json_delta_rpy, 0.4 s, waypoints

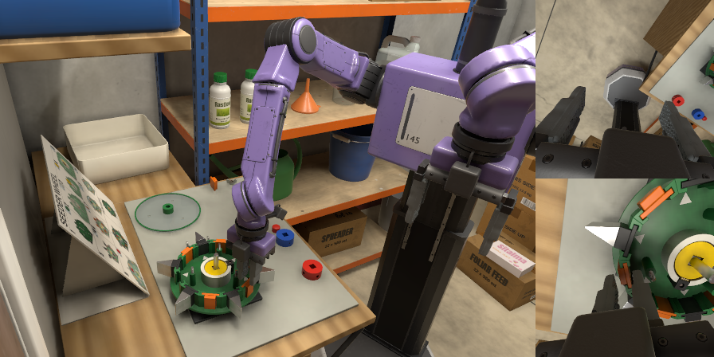R 529 -225 103, 0 0 -100, 9 -100 0, 21. L 526 124 422, 0 0 -100, 0 -100 0, 94. Base. Camera 1067 184 770, -70 -49 -52, -61 79 7

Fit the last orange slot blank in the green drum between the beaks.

{"right": {"position": {"x": -32.3, "y": -39.3, "z": 41.0}, "rotation": {"roll": -0.4, "pitch": 4.1, "yaw": -33.4}}, "left": {"position": {"x": -0.2, "y": -0.4, "z": 0.3}}, "base": {"forward": 0.5, "left": 0.1, "turn_left": 0.0}}
